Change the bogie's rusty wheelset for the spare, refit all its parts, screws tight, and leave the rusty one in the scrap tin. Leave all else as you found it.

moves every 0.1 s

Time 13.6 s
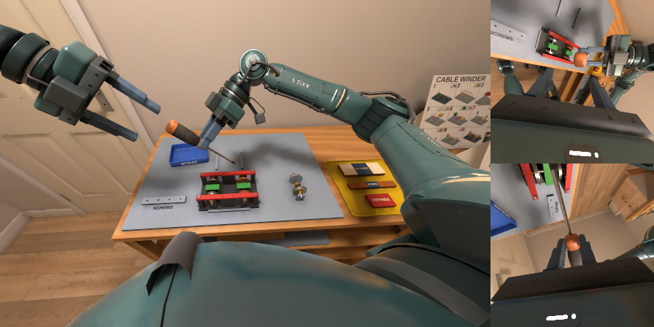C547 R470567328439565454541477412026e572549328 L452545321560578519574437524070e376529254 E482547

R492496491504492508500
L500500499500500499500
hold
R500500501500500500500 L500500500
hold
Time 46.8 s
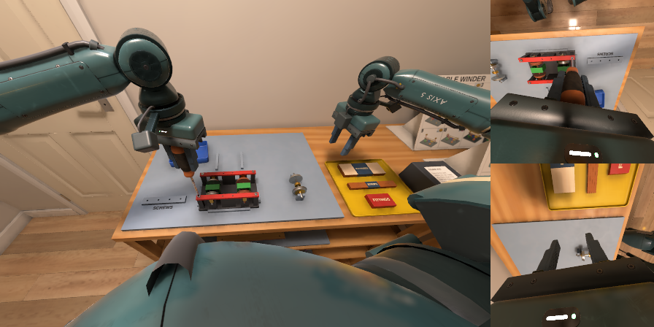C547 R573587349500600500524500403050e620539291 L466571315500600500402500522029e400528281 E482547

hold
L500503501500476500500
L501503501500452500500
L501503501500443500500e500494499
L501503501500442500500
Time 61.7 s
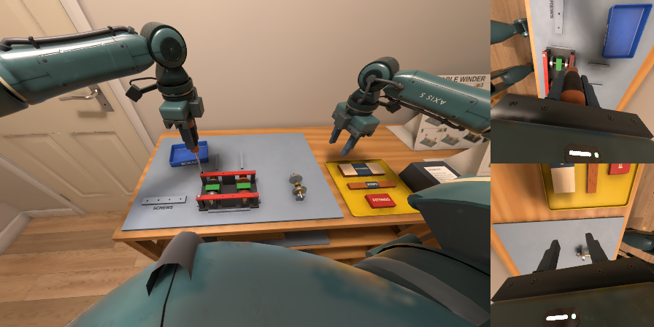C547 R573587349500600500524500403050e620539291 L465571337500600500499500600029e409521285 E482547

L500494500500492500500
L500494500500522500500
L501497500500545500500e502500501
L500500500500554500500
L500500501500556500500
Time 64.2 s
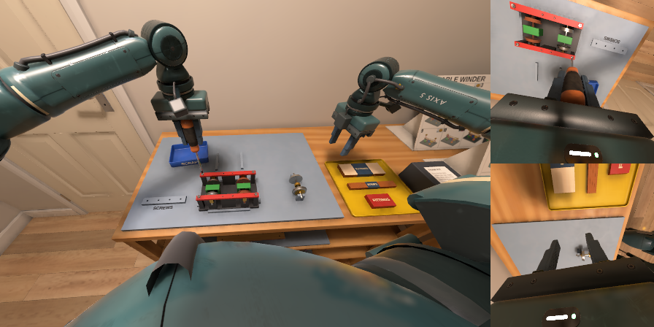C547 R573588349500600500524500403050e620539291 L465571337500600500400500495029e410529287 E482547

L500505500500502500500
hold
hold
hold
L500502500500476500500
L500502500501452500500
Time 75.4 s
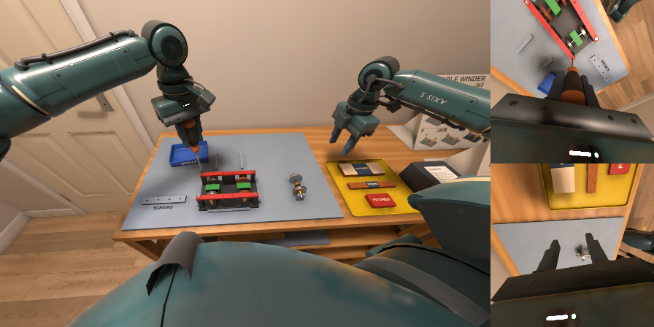C547 R573587349500600500524500403050e620539291 L465571337500600500432500426029e410529287 E482547

L500503501500442500500
L500503501500442500500e499496499
L500503501501443501500
L500503500501442501500
L499503501500442500500
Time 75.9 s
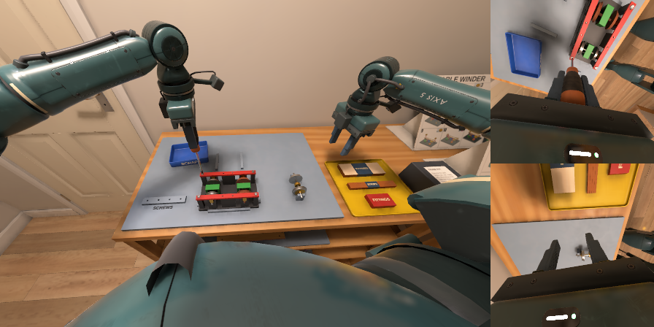C547 R573587349500600500524500403050e620539291 L465571337500600500532500405029e410528287 E482547

L499503501500442500500
L499503501500442500500e499497499
L500503500500442501500
L499503500500442501500
L499503500500442501500
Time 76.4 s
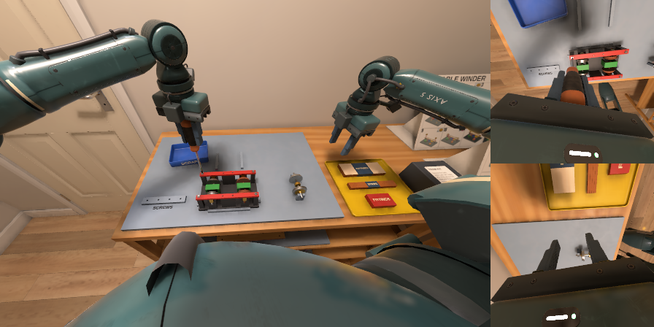C547 R573587349500600500524500403050e620539291 L465571337500600500599500483029e410527287 E482547

L499503500500442500500e498498499
L499503500500442501500
L499503500500442501500
L499503500500442501500e500495499
L499503500500442500500
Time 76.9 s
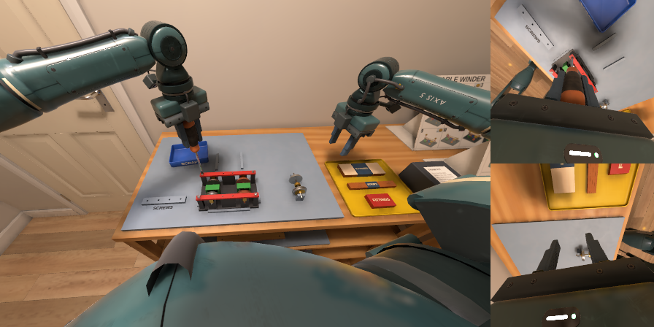C547 R573587349500600500524500403050e620539291 L465571337500600500562500578029e410525286 E482547

L500503500500442500500
L500502500500446501500
L500499500500466501500
L500495500500491500500
L499495500500521500500e500496499
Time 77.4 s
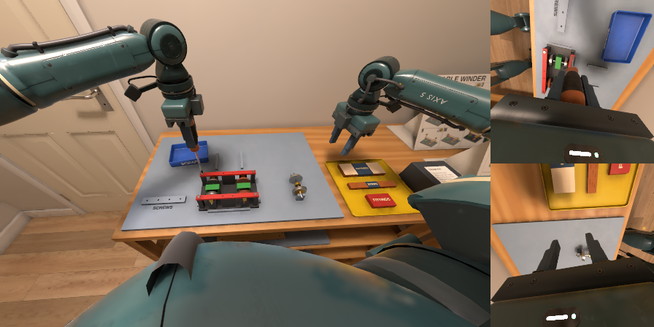C547 R573587349500600500524500403050e620539291 L465570337500600500497500600029e410524286 E482547

L499497500500544500500e500499500
L500499500500554500500
L500500500500557499500
L501500500500557499500e500502500
L500500501500557500500
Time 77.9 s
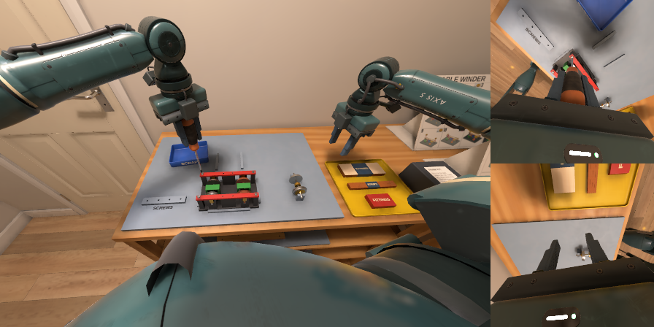C547 R573587349500600500524500403050e621539291 L465570337500600500580500560029e410525286 E482547

L500500501500557500500
L500501500500556500500
L501500500500556500500e500501500
L501500500500557500500
L501500500500557500500
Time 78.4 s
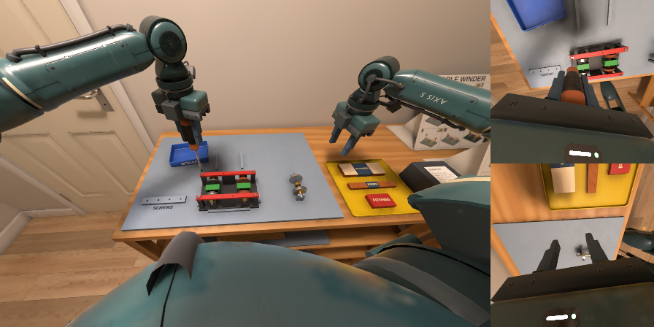C547 R573587349500600500524500403050e620539291 L465570337500600500591500458029e410527287 E482547

L500500500500557500500
L500499500500557500500e500501500
L500500499500557500500
L500500499500556500500
L500500500499556500500e499501499
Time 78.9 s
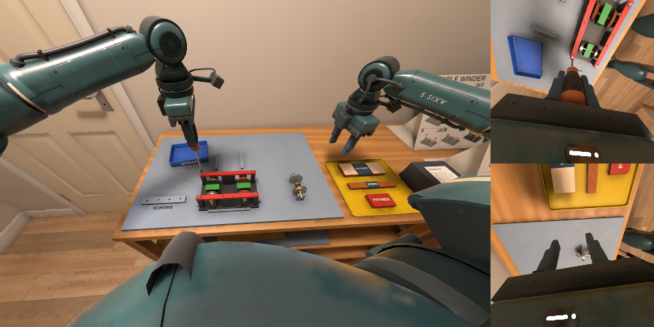C547 R573587349500600500524500403050e620539291 L465570337500600500507500400029e410528287 E482547

L500500500499557500500
L501500500500557500500
L500500500500557499500
L500500499500557499500e498501499
L500500499500556500500
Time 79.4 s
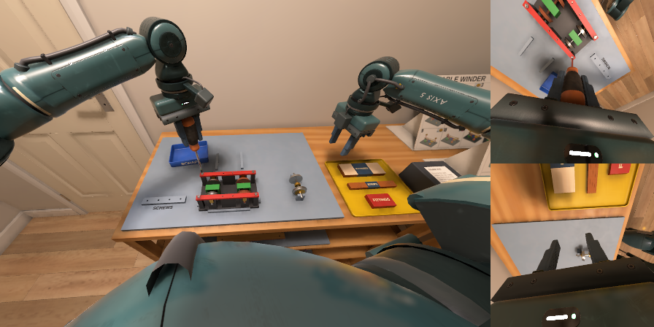C547 R573587349500600500524500403050e621539291 L465570337500600500416500446029e410530287 E482547

L500500500500553500500
L500504500500533500500
L499506500500511500500
L499505500500502500500
hold
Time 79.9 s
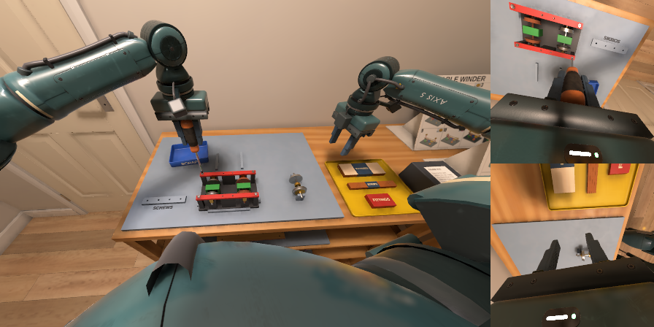C547 R573587349500600500524500403050e620539291 L465571337500600500400500494029e410531287 E482547

hold
L500503501500476500500e499498499
L500503501500452500500
L500503501500443500500
L500503501500442500500e501498501
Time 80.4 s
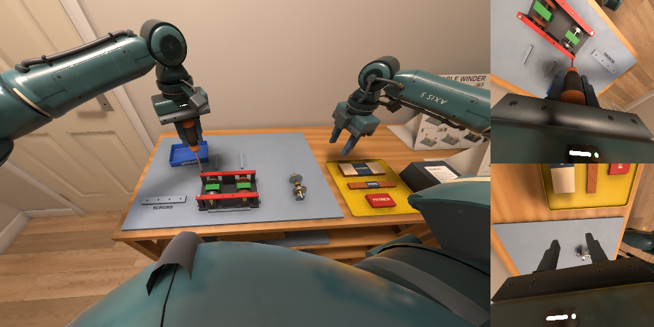C547 R573587349500600500524500403050e620539291 L465571337500600500418500443029e410530287 E482547

L500503501500442501500
L500503501500442501500
L500503501501442501500
L500503501501442500500e498499499
L499503501501442500500
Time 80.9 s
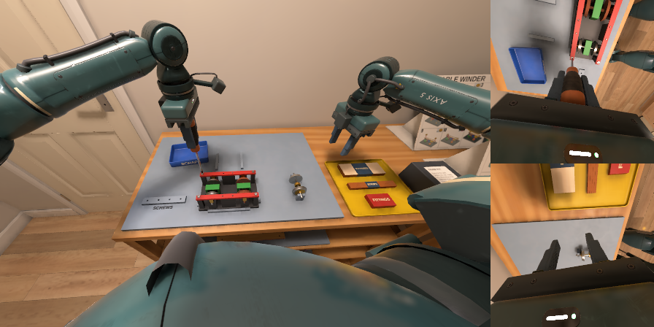C547 R573587349500600500524500403050e620539291 L465571337500600500511500401029e410530287 E482547

L499503501500442500500
L499503501500442501500e500496499
L500503501500442501500
L499503500501442501500
L499503500501442501500
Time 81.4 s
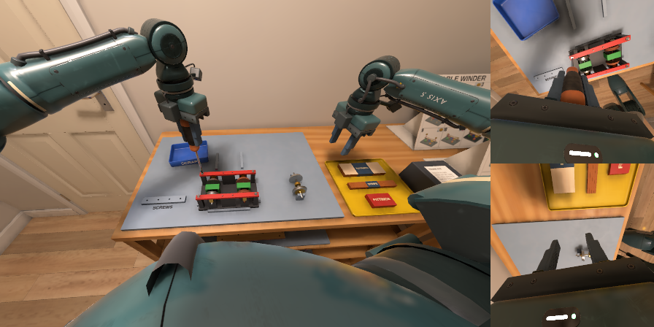C547 R573587349500600500524500403050e620539291 L465570337500600500592500462029e410527287 E482547

L499503501500442500500e499496499
L499503501500442500500
L499503500500442501500
L499503500500442501500
L499503500500442501500
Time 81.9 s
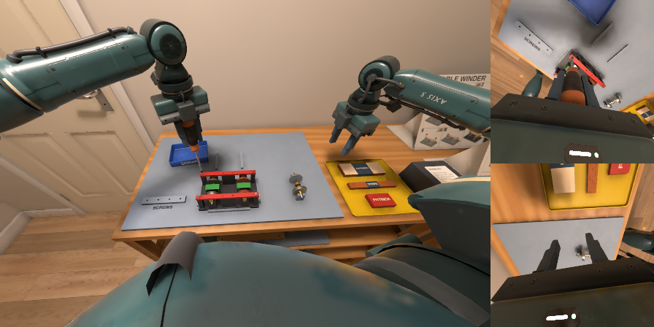C547 R573587349500600500524500403050e620539291 L465570337500600500578500563029e410526287 E482547

L499503500500442501500e499496499
L499503500500441501500
L499502500500446501500
L500498500500466500500
L500495500500491500500
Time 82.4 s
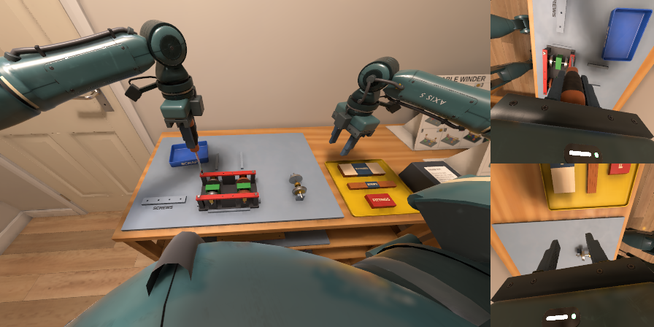C547 R573587349500600500524500403050e620539291 L465571337500600500497500600029e409525286 E482547

L500494500500521500500
L500498500500544500500e501498500
L500500500500554500500
L500500500500556500500
L500500500500557499500
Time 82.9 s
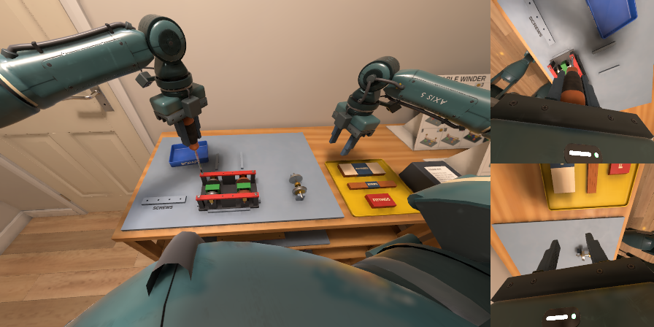C547 R573587349500600500524500403050e620539291 L465569337500600500565500576029e410525287 E482547

L500500500500557499500e499503500
L500500500500557500500
L500500500500557500500
L500500501500557500500e501502501
L500500501500556500500
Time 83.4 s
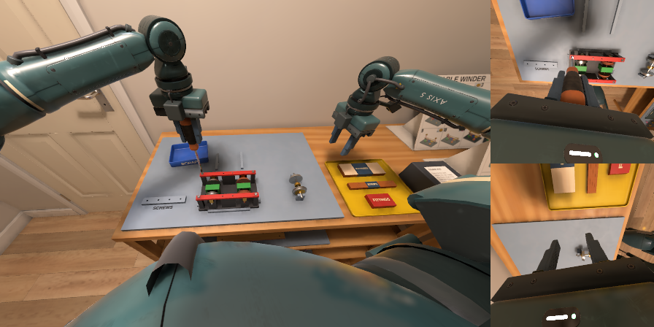C547 R573587349500600500524500403050e620539291 L465570337500600500598500478029e410527287 E482547

L501500500500556500500
L501500499500557500500e500501500
L500500500500557500500
L500499500500557500500
L500500500500557500500
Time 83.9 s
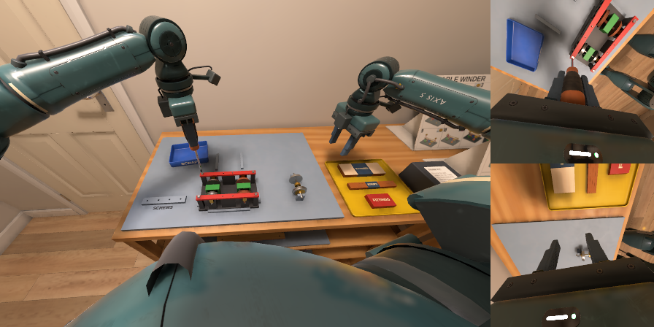C547 R573587349500600500524500403050e620539291 L465569337500600500528500404029e410529287 E482547

L501500499500557500500e500500500
L500500499499557500500
L500500500500556499500
L500501500500556499500
L500500500500557500500e499499499
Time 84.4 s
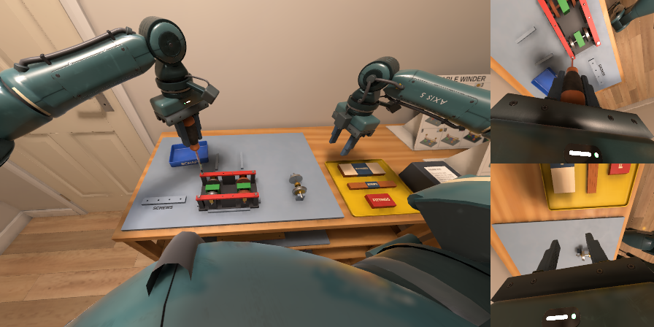C547 R573587349500600500524500403050e621539291 L465570337500600500429500429029e410530287 E482547

L500499500500557500500
L500500500500553500500
L500504499500533500500
L500506499
L499505500
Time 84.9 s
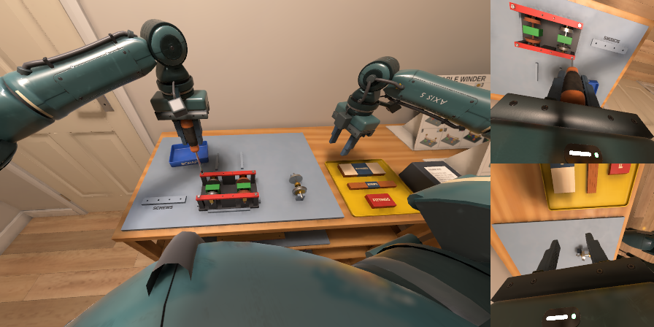C547 R573587349500600500524500403050e621539291 L465571337500600500400500494029e410531287 E482547

L499503500500500500500
hold
hold
L500503501500476500500
L500503501500452500500e500498500
L500503501500443500500
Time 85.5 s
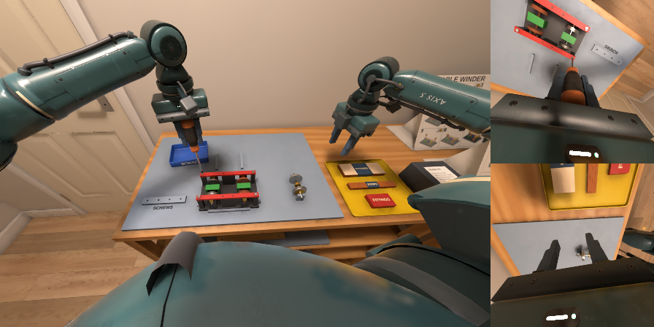C547 R573587349500600500524500403050e620539291 L465571337500600500408500461029e410531287 E482547

L500503501500442500500
L500503501500442500500
L500503501500442501500e501498500
L500503501500442501500
L500503501500442500500
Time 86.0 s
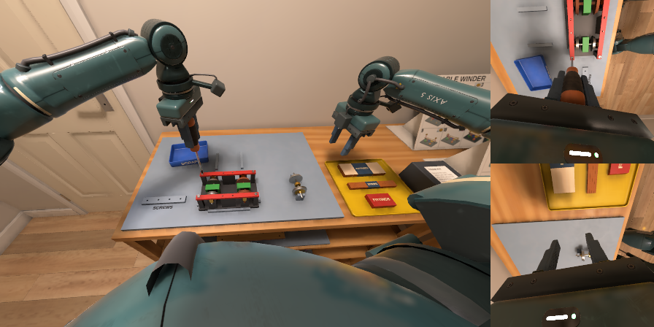C547 R573587349500600500524500403050e620539291 L465570337500600500490500401029e410530287 E482547

L500503501501442500500e498499499
L500503501501442501500
L499503501500443501500
L499503501500442500500e500498500
L499503501501442500500
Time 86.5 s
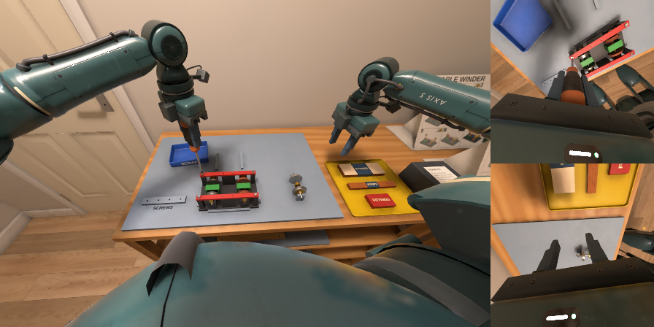C547 R573587349500600500524500403050e620539291 L465571337500600499582500443029e410529287 E482547

L499503500501442501500
L499503501500442501500e499498499
L499503501500442500500
L499503500500442501500
L499503500500442501500e499497499
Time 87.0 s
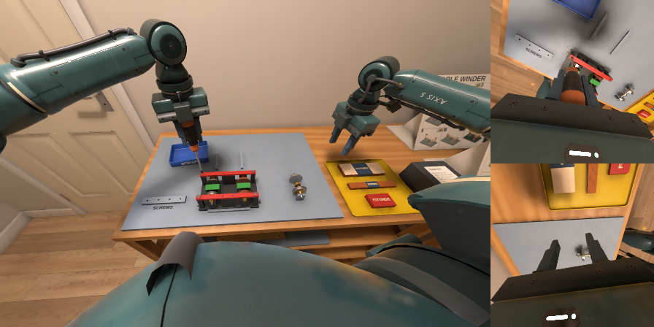C547 R573587349500600500524500403050e620539291 L465571337500600500589500545029e410528287 E482547

L499503500500442501500
L499503500500442501500
L499503500500442501500
L500503500500446501500e499497499
L500499500500466500500
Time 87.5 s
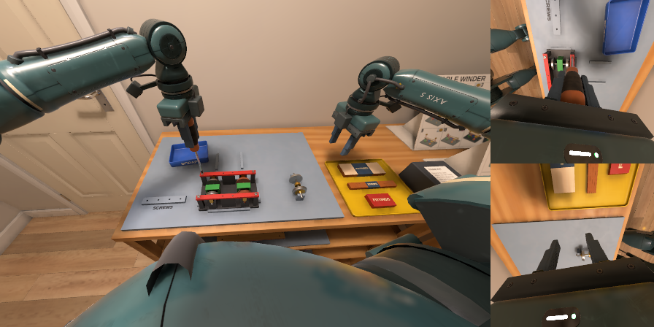C547 R573587349500600500524500403050e620539291 L465571337500600500505500600029e410526287 E482547

L499496500500491500500
L499495500500521500500
L500497500500545500500
L501499500500554500500e501500500
L500500500500556500500
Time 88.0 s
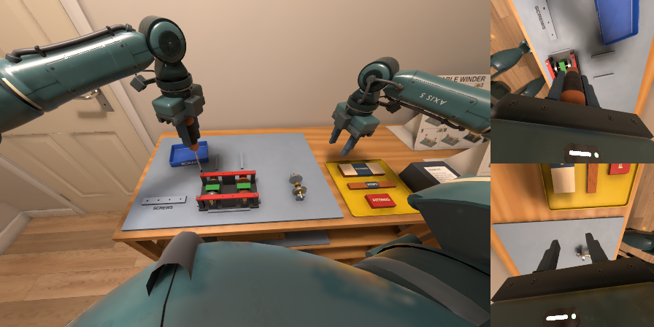C547 R573587349500600500524500403050e621539291 L465569337500600500548500588029e410526287 E482547

L500500500500557499500
L500500500500557499500
L500500501500557500500e500501500
L500500500500557500500
L501500500500556500500
